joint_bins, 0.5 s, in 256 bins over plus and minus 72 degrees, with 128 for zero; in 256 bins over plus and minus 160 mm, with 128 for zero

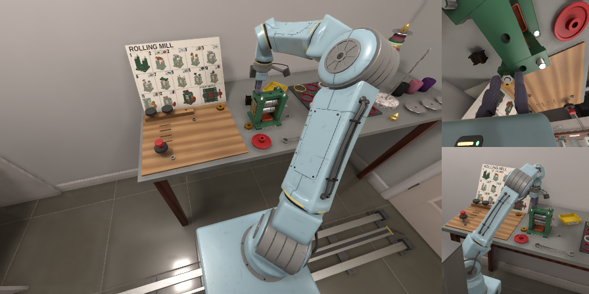R joints 45 35 49 83 -53 89 -95, 581 -138 162, 0 0 -100, -96 26 0, 25. Torso joints 375. Base. Camera 14 166 556, 61 -16 -78, -25 -97 0

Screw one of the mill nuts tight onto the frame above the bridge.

138 139 150 125 107 139 36 89 129 128 128 128
